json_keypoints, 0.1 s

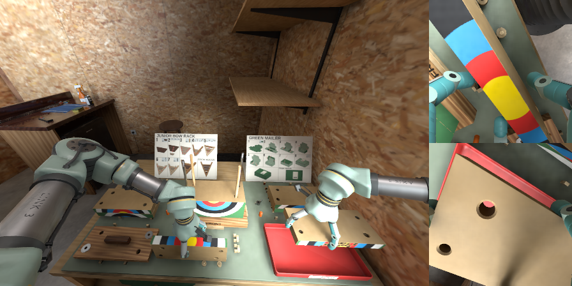R 419 -341 176, 0 -1 -100, 0 -100 1, 135, tips 0 -80 145, 65 34 147, -64 35 148. L 377 109 120, 0 1 -100, -100 1 0, 69, tips 0 43 147, 37 -21 147, -37 -21 146. Base. Camera 116 1 715, 85 3 -53, 4 -100 0
{"right": {"points": [418.6, -339.0, 296.3, 418.4, -263.0, 175.3, 418.6, -418.1, 177.4], "thumb": [0.0, -80.2, 145.1], "index": [64.7, 34.5, 147.3], "middle": [-64.5, 34.6, 147.6]}, "left": {"points": [377.8, 107.7, 240.1, 332.6, 108.8, 120.3, 422.0, 108.3, 120.0], "thumb": [0.0, 42.7, 146.6], "index": [37.0, -21.3, 146.5], "middle": [-37.0, -21.3, 146.3]}, "base": [0.0, 0.0, 0.000]}

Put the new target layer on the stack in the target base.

{"right": {"points": [417.6, -338.5, 228.6, 417.9, -270.6, 107.4, 418.0, -410.7, 109.9], "thumb": [1.0, -75.4, 146.8], "index": [11.8, 24.3, 145.3], "middle": [-12.4, 24.5, 146.6]}, "left": {"points": [378.0, 108.0, 205.9, 344.0, 108.8, 86.0, 411.4, 108.5, 85.9], "thumb": [0.0, 30.7, 146.6], "index": [27.0, -15.3, 146.5], "middle": [-27.0, -15.3, 146.3]}}
